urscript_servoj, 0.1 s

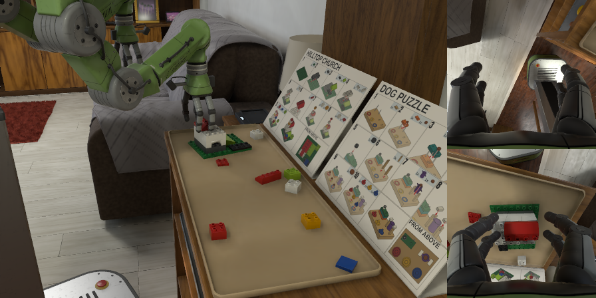R joints -21 -1 24 88 126 141 65, 451 -49 92, 1 2 -100, 15 99 2, 75, tips 19 -45 146, 18 46 146, -18 48 147, -18 -48 147. L joints 22 -36 79 72 65 -154 134, 392 321 189, 0 0 -100, 0 -100 0, 126, tips 18 74 147, 18 -74 147, -18 -74 147, -18 74 147. Torso joints 752. Base. Camera -147 -1058 523, 52 75 -41, 83 -56 0
servoj([-0.3732, -0.0215, 0.4210, 1.5361, 2.1932, 2.4696, 1.1360]) # right
rq_move(102) # right
set_thumb([0.019, -0.045, 0.146]) # right
set_index([0.018, 0.046, 0.146]) # right
set_middle([-0.018, 0.048, 0.147]) # right
set_ring([-0.018, -0.048, 0.147]) # right
servoj([0.3758, -0.6296, 1.3863, 1.2530, 1.1372, -2.6878, 2.3321]) # left
rq_move(0) # left
set_thumb([0.018, 0.074, 0.147]) # left
set_index([0.018, -0.074, 0.147]) # left
set_middle([-0.018, -0.074, 0.147]) # left
set_ring([-0.018, 0.074, 0.147]) # left
set_torso([0.752])
set_base([0.000, 0.000, 0.0000])

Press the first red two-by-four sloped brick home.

servoj([-0.3708, -0.0380, 0.4710, 1.5362, 2.1394, 2.5395, 1.0800]) # right
set_thumb([0.019, -0.046, 0.146]) # right
set_ring([-0.018, -0.049, 0.146]) # right
